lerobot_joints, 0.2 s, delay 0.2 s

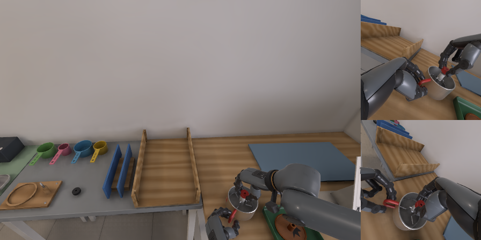R joints 28 81 -55 131 46 -39 31, 483 -182 93, 1 0 -100, 78 62 1, 16, tips 17 29 123, 25 61 124, 6 64 125, -13 42 57. L joints 12 13 -80 94 -53 -73 161, 415 -137 44, 57 -65 -50, -75 -66 1, 18, tips 17 -30 123, 25 -64 125, 6 -64 124, -13 -40 67. Torso joints 718. Base. Camera 138 9 649, 81 8 -59, 10 -99 0
{"right_j1.pos": 27.8, "right_j2.pos": 80.7, "right_j3.pos": -55.3, "right_j4.pos": 130.9, "right_j5.pos": 46.4, "right_j6.pos": -39.3, "right_j7.pos": 31.1, "right_grip.pos": 17, "right_thumb_x.pos": 16.7, "right_thumb_y.pos": 29.5, "right_thumb_z.pos": 123.1, "right_index_x.pos": 24.8, "right_index_y.pos": 61.2, "right_index_z.pos": 124.4, "right_middle_x.pos": 5.6, "right_middle_y.pos": 63.5, "right_middle_z.pos": 124.8, "right_ring_x.pos": -13.5, "right_ring_y.pos": 42.0, "right_ring_z.pos": 56.7, "left_j1.pos": 12.0, "left_j2.pos": 13.4, "left_j3.pos": -79.5, "left_j4.pos": 94.5, "left_j5.pos": -53.2, "left_j6.pos": -72.6, "left_j7.pos": 161.0, "left_grip.pos": 19, "left_thumb_x.pos": 17.0, "left_thumb_y.pos": -29.6, "left_thumb_z.pos": 123.2, "left_index_x.pos": 25.1, "left_index_y.pos": -64.2, "left_index_z.pos": 124.5, "left_middle_x.pos": 5.6, "left_middle_y.pos": -64.2, "left_middle_z.pos": 124.3, "left_ring_x.pos": -13.1, "left_ring_y.pos": -40.2, "left_ring_z.pos": 67.1, "t1.pos": 718.4, "forward.pos": 0.0, "left.pos": 0.0, "turn_left.pos": 0.0}

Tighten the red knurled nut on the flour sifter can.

{"right_j1.pos": 21.0, "right_j2.pos": 70.0, "right_j3.pos": -52.4, "right_j4.pos": 132.9, "right_j5.pos": 20.6, "right_j6.pos": -63.4, "right_j7.pos": 68.8, "right_grip.pos": 2, "right_thumb_x.pos": 23.1, "right_thumb_y.pos": 67.1, "right_thumb_z.pos": 105.1, "right_index_x.pos": 22.9, "right_index_y.pos": 43.0, "right_index_z.pos": 117.1, "right_middle_x.pos": 5.6, "right_middle_y.pos": 42.7, "right_middle_z.pos": 114.8, "right_ring_x.pos": -13.4, "right_ring_y.pos": 42.1, "right_ring_z.pos": 56.6, "left_j1.pos": 12.0, "left_j2.pos": 13.4, "left_j3.pos": -79.5, "left_j4.pos": 94.3, "left_j5.pos": -53.2, "left_j6.pos": -72.5, "left_j7.pos": 161.1, "left_grip.pos": 19, "left_thumb_x.pos": 17.3, "left_thumb_y.pos": -29.3, "left_thumb_z.pos": 123.2, "left_index_x.pos": 25.0, "left_index_y.pos": -64.0, "left_index_z.pos": 124.4, "left_middle_x.pos": 5.6, "left_middle_y.pos": -64.3, "left_middle_z.pos": 124.3, "left_ring_x.pos": -13.1, "left_ring_y.pos": -40.2, "left_ring_z.pos": 67.2, "t1.pos": 719.1, "forward.pos": 0.0, "left.pos": -0.1, "turn_left.pos": 0.0}
